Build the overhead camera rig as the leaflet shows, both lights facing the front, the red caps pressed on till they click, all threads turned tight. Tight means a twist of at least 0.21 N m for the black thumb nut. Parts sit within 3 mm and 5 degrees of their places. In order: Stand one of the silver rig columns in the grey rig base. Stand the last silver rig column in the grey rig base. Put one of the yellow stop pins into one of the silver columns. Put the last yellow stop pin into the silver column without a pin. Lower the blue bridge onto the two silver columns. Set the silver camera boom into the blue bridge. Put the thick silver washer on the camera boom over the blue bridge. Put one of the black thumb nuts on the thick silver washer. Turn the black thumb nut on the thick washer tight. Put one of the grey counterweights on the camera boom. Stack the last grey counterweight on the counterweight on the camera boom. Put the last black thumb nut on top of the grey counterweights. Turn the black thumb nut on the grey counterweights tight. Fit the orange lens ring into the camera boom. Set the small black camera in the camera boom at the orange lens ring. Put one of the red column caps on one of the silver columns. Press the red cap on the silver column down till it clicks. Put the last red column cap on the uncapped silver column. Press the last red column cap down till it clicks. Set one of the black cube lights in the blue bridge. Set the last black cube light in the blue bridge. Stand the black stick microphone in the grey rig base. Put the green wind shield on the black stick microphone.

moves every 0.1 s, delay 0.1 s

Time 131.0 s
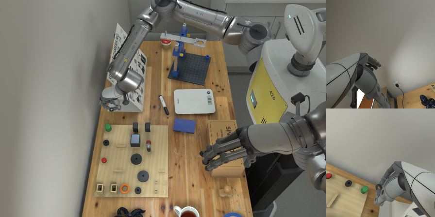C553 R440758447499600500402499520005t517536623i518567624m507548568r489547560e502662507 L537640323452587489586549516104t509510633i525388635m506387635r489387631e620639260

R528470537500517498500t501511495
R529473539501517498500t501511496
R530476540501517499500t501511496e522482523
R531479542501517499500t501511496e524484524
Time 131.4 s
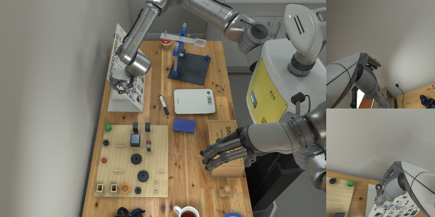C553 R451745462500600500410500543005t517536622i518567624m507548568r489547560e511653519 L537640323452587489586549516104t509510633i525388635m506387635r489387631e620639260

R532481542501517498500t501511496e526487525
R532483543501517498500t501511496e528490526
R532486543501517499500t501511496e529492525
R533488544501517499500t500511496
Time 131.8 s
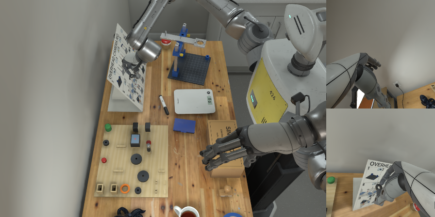C553 R464737480500600500423500564005t517536622i518567624m507548568r489547560e523647530 L537640323452587489586549516104t509510633i525388635m506387635r489387631e620639260

R533490544500517499500t500511496
R533492544500517499500t500511496
R533493544501517498500t500511496
R534495544501517498500t500511496
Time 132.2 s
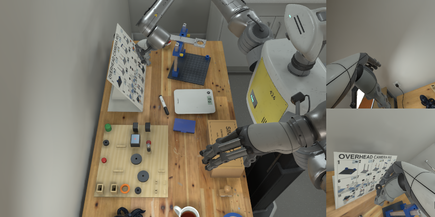C553 R477732498500600500441500581005t517536622i518567624m507548568r489547560e538645542 L537640324452587489586549516104t509510633i525388635m506387635r489387631e620639260

R534496544501517499500t500511496
R534498545501517499500t500511496
R534499545500517499500t500511496
R533501545500517499500t500511496
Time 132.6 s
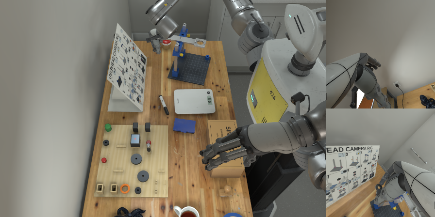C553 R491731517501600500463500593005t517536622i518567624m507548568r489547560e555645550 L537640324452587489586549516104t509510633i525388635m506387635r489387631e620639260

R533502544501517499500t500511496
R533504543501516499500t500510497i502489495
R533505543501516500500t500511496i502488494
R533508543501517500500t500509496i502490495
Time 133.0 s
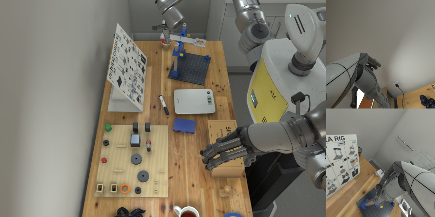C553 R505732536502600500486501599005t517536622i518567624m507548568r489547560e573646555 L537640324452587489586549516104t509510633i525388635m506387635r489387631e620639260

R532511542501517500500t500508497i502491496e528503503
R531516539500516499500t500507497i501492496e522504502
R527521534500515500500t500506498i501493497e513503501
R518522523501511500500t500506498i501494497
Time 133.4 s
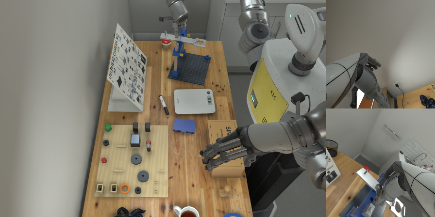C553 R518737554502600499511501599006t517536622i518567624m507548568r489547560e586647556 L537640324452587489586549516104t509510633i525388635m506387635r489387631e620639260

R509519510501506500500t500507498i501493497
R503511502t500508497i501492496
Rt500509497i502491496
Rt500508497i501492496
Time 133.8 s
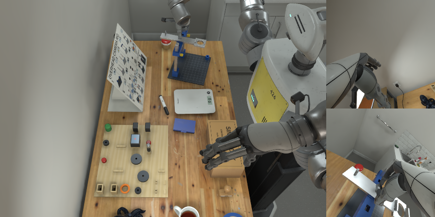C553 R522745561502600499522500598006t517536622i518567624m507548568r489547560e585647556 L537640324452587489586549516104t509510633i525388635m506387635r489387631e620639260

Rt500505498i501495497
Rt500505498r500499501
Rt500505499i501495498m500500501
R501499498t500505498
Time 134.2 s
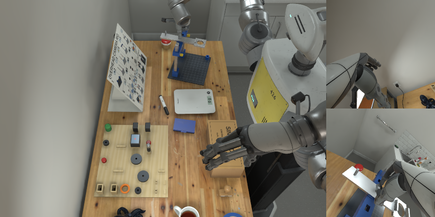C553 R523745561502600500522500598006t517536622i518567624m507548568r489547560e585647557 L537640324452587489586549516104t509510633i525388635m506387635r489387631e620639260

R501498497
R501498498
hold
hold
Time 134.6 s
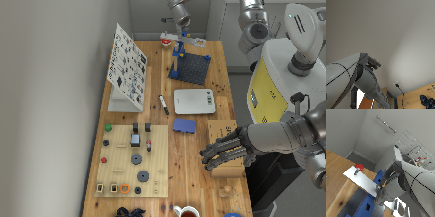C553 R522745560502600500522500598006t517536622i518567624m507548569r489546561e585647556 L537640324452587489586549516104t509510633i525388635m506387635r489387631e620639260

R502500499
R503501499
R503503499
R503504499
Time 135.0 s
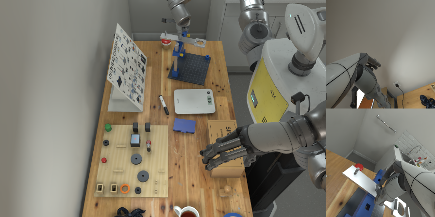C553 R523746560502600500522500598006t517536622i518567624m507548569r489546561e585647556 L537640324452587489586549516104t509510633i525388635m506387635r489387631e620639260

R502504499
R502504499
R501504500t500505499i501494498r500500501
R501504500
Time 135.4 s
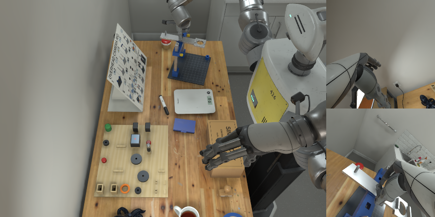C553 R523748560502600500521500598006t517536622i518567624m507548569r489546561e583647556 L537640324452587489586549516104t509510633i525388635m506387635r489387631e620639260

R501503500
R502504499
R502503499
hold
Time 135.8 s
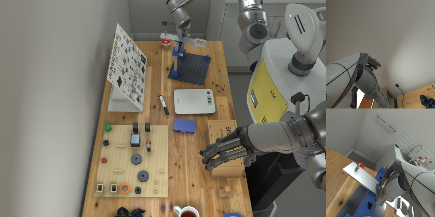C553 R523750560502600500522500598006t517535623i519566624m507548569r489546562e582647556 L537640324452587489586549516104t509510633i525388635m506387635r489387631e620639260

R501499500t500508497i501494497r500500499
Rt500508497m500500499
Rt500508497
R501499499t500507498r500501499
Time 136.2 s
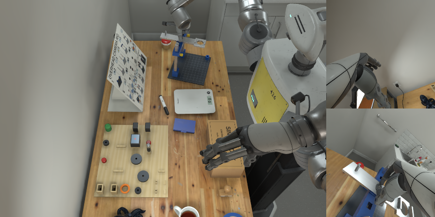C553 R523750560502600500522500598006t517535622i518566624m507548569r489546561e582647556 L537640324452587489586549516104t509510633i525388635m506387635r489387631e620639260

Rt500507498
Rt500507498
Rt500504499i501496499
Rt500501500i500499500
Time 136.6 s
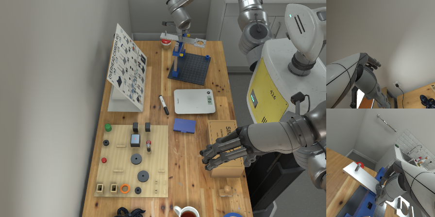C553 R523750560502600500522500598006t517535623i518566623m507548568r489547560e582647556 L537640324452587489586549516104t509510633i525388635m506387635r489387631e620639260

Rt500499500i500501500
hold
Rt500498500i500502500
Rt499496500i499504500m500499504r500498504
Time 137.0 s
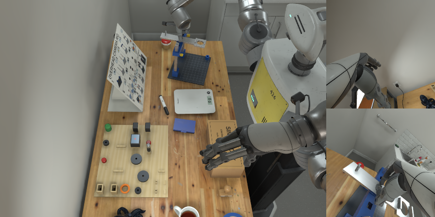C553 R523750560502600500522500598007t517535623i519567624m507548568r489547560e582647556 L537640324452587489586549516104t509510633i525388635m506387635r489387631e620639260

Rt499493500i499507500m500499506r500497507
Rt499493500i499507500m500500506r500497507
Rm500500507r500499506
Rm500500506r500500504
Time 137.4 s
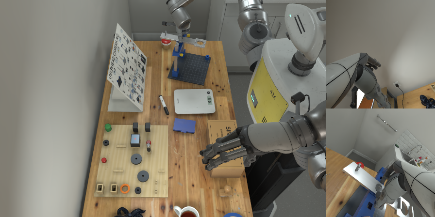C553 R523750560502600500522500598017t516528623i517574624m507547574r489544567e582647556 L537640324452587489586549516104t509510633i525388635m506387635r489387631e620639260

Rr500500503
Rm500500502
R501497499
R501491499
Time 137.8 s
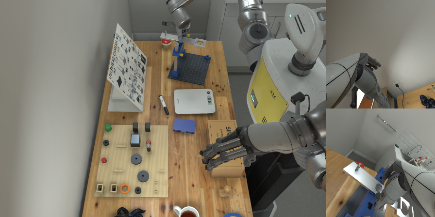C553 R523750560502600500522500598019t516527623i517576624m507547579r489544571e582647556 L537640324452587489586549516104t509510633i525388635m506387635r489387631e620639260

R501486500
R502485500
R502488499m500500501
R501493499
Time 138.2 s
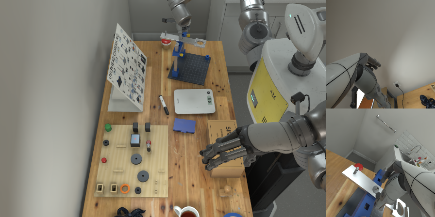C553 R523745560502600500522500598019t516527623i517576624m507547580r489544571e585647556 L537640324452587489586549516104t509510633i525388635m506387635r489387631e620639260

hold
hold
hold
R501492500
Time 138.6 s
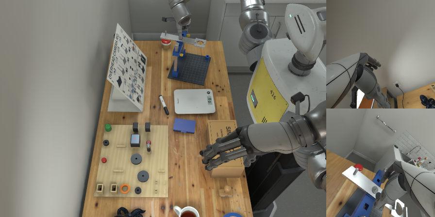C553 R523744560502600500521500598019t516527623i517576624m507547580r489544571e586647556 L537640324452587489586549516104t509510633i525388635m506387635r489387631e620639260

R501486500
R502488499
hold
hold
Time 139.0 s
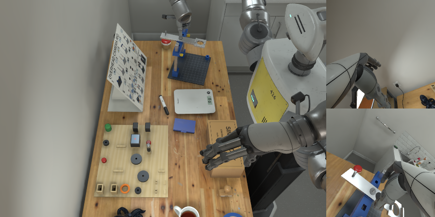C553 R523740560502600500522500598019t516527623i517576624m507547580r489544571e588647556 L537640324452587489586549516104t509510633i525388635m506387635r489387631e620639260

hold
hold
Rt499497502i499504504
Rt497488509i498516510
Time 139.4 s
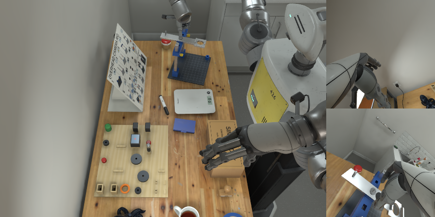C553 R523740560502600500522500598019t516527623i517576624m507547580r489544571e588647556 L537640324452587489586549516104t509510633i525388635m506387635r489387631e620639260

Rt495474511i499528511
Rt494470508i500529506
Rt496475501i501517501
Rt498487499i501509499
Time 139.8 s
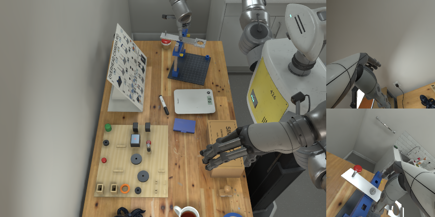C553 R523740560502600500522500598063t510499635i516607635m507547581r489544571e588647556 L537640324452587489586549516104t509510633i525388635m506387635r489387631e620639260

hold
Rt500498500
hold
hold
R498488495500499500500t501503501i500493502
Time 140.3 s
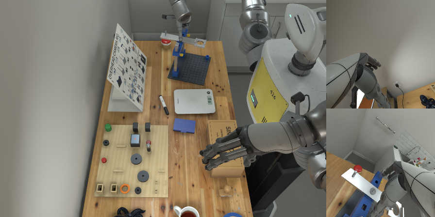C553 R523740560502600500522500598074t509490633i517613634m507547581r489544571e588647556 L537640324452587489586549516104t509510633i525388635m506387635r489387631e620639260

R493477488500498500500t501506501i500489501
R485474475500496500500t502509501i500487501
R477478464500495500500t502510500i500489500
R471485456500494500500t502509500i500490500
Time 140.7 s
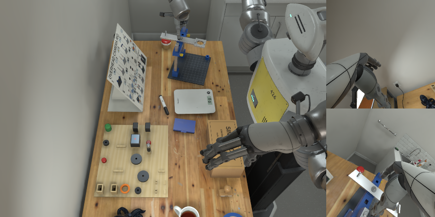C553 R518732553502600500518500598060t510498634i517600636m507547581r489544571e588646556 L537640324452587488586549516104t509510633i525388635m506387635r489387631e620639260

R469493454500494500500t502509500i500490500
R469498454500495500500t502509500i500496500
R470501455500495500500t502509500i500496500
R470503455500494500500t500502500i500496500m500500499e445499484
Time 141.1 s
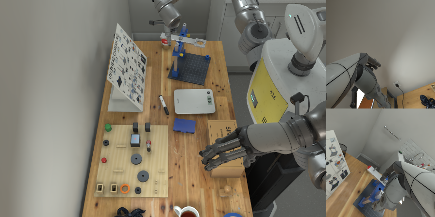C553 R505729533502600500510500600043t512509634i517590636m507547581r489544571e569646554 L536640323452587489586549516104t509510633i525388635m506387635r489387631e620639260

R471505455499494500500i500499500e446498480
R470506455499495501500t500501500i499500500
R471508455500495501500t500502500i500497500
R470510455500494501500t500508499i500490499m500500498r500500498
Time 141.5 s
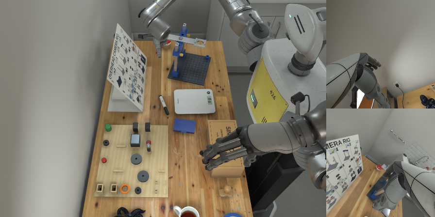C553 R492732514501600500502500600040t512511634i516588636m507547580r489544571e546646546 L537640324452587488586549516104t509510633i525388635m506387635r489387631e620639260

R470511455499494500500t500499500i500501500m500500501r500500501
R471511456499494500500t500498500i500503500r500500501
R472512457499494501500t500498500i500506500
R472513457499495501500
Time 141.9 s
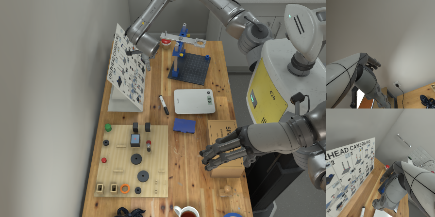C553 R478737495502600500493500600039t512512634i516587636m507547580r489544571e526649533 L537640323452587489586549516104t509510633i525388635m506387635r489387631e620639260

R471514457500495501500
R471516457500494501500e465511459
R471517457499494501500
R471517458499494501500
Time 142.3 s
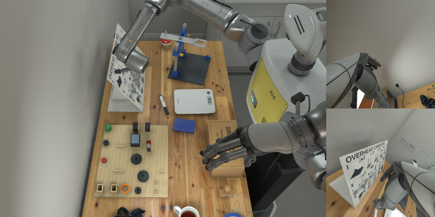C553 R466744476502600500485500599038t513513634i516588635m507547581r489544572e510654517 L537640323452587489586549516104t509510633i525388635m506387635r489387631e620639260

R472518459500494502500
R472519459500494502500
R472520459499494501500
R473521460499494501500
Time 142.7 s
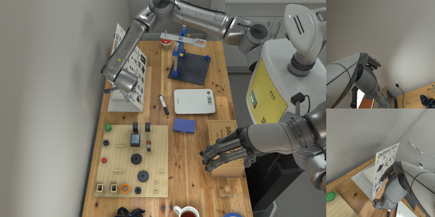C553 R453752458502600501477500597038t513513634i516588635m507547581r489544572e499661500 L537640323452587489586549516104t509510633i525388635m506387635r489387631e620639260

R473523461499494502500
R473524461499495502500
R473526463500495502500
R474529464500494502500
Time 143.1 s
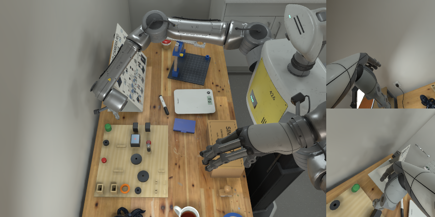C553 R441763440501600500470500595038t513513634i516588635m507547581r489544572e493671481 L537640323452587489586549516104t509510633i525388635m506387635r489387631e620639260

R475532466499494502500
R478536470499494502500
R481538475500494502500
R487535483500495502500
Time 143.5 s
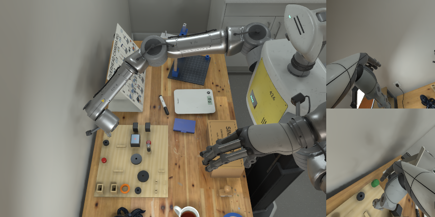C553 R431778425501600500462500593038t513513634i516588635m507547581r489544572e492684461 L537640323452587489586549516104t509510633i525388635m506387635r489387631e620639260

R493527492499496502500
R497515499
hold
hold
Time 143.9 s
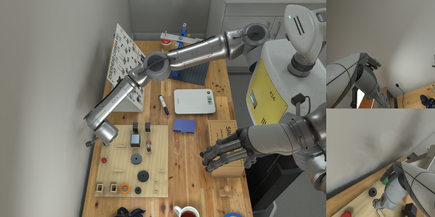C553 R428788421501600500458500591038t513513634i516588635m507547581r489544572e495695450 L537640323452587489586549516104t509510633i525388635m506387635r489387631e620639260

hold
hold
hold
hold
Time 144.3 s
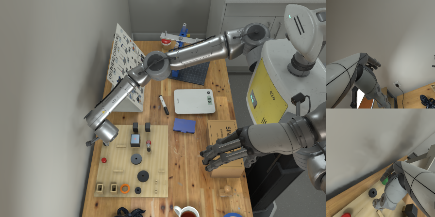C553 R428787421500600500458500591038t513513634i516588635m507547581r489544572e495695451 L537640323452587489586549516104t509510633i525388635m506387635r489387631e620639260

R501499503
hold
hold
hold
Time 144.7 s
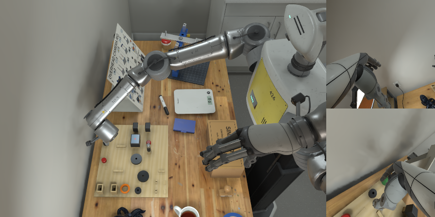C553 R428787422500600500458500591038t513513634i516588635m507547581r489544572e495694451 L537640323452587489586549516104t509510633i525388635m506387635r489387631e620639260

hold
R502506501t501504500i500496500
R503512502t501505500i500495500
R503516502i500495500
R502515501i500495500
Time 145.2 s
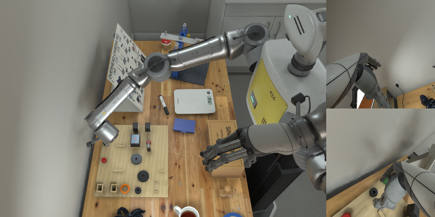C553 R428790422500600500458500591034t513516634i516585635m507547581r489544572e495696450 L537640323452587489586549516104t509510633i525388635m506387635r489387631e620639260

R502513501t500502500i500495500
R502511502501500500500i500495500
R502509501t501503500i500496500
R501507501t501503500i500496500
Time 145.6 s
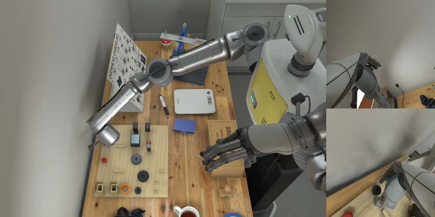C553 R428797422500600500458500591028t513519634i516579635m507547581r489544572e497702447 L537640323452587489586549516104t509510633i525388635m506387635r489387631e620639260

Rt501504500i500496500
Rt501504500i500496500
Rt501504500i500496500
Rt501503500i500496500
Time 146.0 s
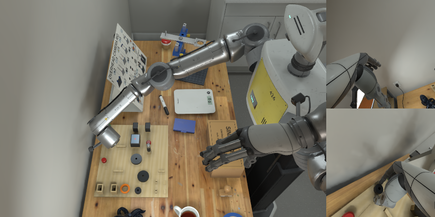C553 R428799422500600501458500591022t514523634i517574635m507547581r489544572e498704445 L537640323452587489586549516104t509510633i525388635m506387635r489387631e620639260

Rt501503500i500496500
R502499501t501503500i500495500
Rt501503500i500495500
Rt500503500i500495500
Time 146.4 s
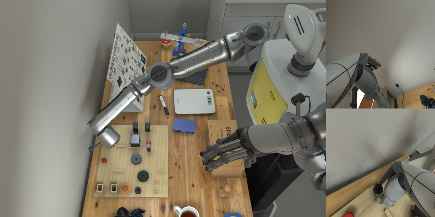C553 R428799422500600501458499591016t515527634i517570636m507547581r489544572e498703445 L537640323452587489586549516104t509510633i525388635m506387635r489387631e620639260

Rt500504499i500495498m500500499
Rt501516496i502484494m500500497r500500497
Rt503527491i505474489m500500496
Rt503531489i505472488r500500497
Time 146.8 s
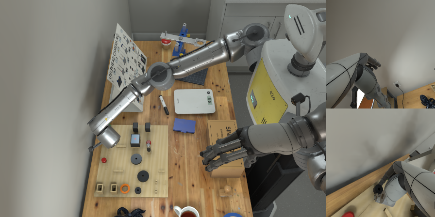C553 R428799422500600501458499591013t515528634i517567635m507547580r489544571e498704445 L537640323452587489586549516104t509510633i525388635m506387635r489387631e620639260

Rt503530490m500500497r500500497
Rt503529490i502472487m500500497r500500497
Rt503529490m500500497r500500497
Rt503529490m500500497r500500497
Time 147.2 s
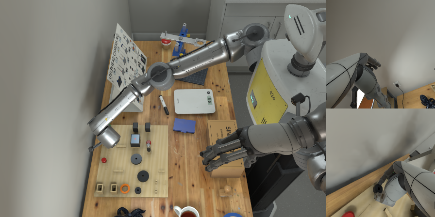C553 R428799422500600501458499591012t515529634i518567635m507547575r489544567e498704445 L537640323452587489586549516104t509510633i525388635m506387635r489387631e620639260

Rt503530489i505472488m500500497r500501497
Rt503530489m500500497r500501497
R502492502t503530489m500500497r500501497
R503481502t503529490m500500497r500501498
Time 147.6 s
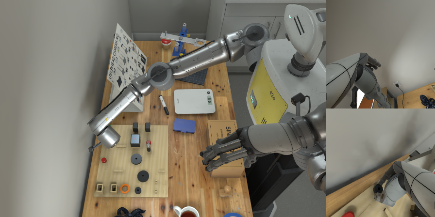C553 R428799422500600501458499591012t515529634i519567635m507547571r489544563e498704445 L537640323452587489586549516104t509510633i525388635m506387635r489387631e620639260

R507470509t503529490m500501497
R514463521499502500500t503529490r500502499
R520460530499504499500t504529490
R523460534500505499500t504529490
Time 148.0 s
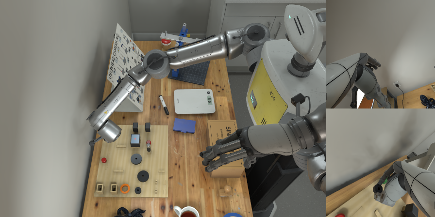C553 R431788426499600500459499591012t515530634i520567635m507548568r489546561e494693456 L537641323452587489586549516104t509510633i525388635m506387635r489387631e620639260

R524460535500505499500t504529490
R524461535500505498500t504529490
R525462535500505498500
R525464536500505498500
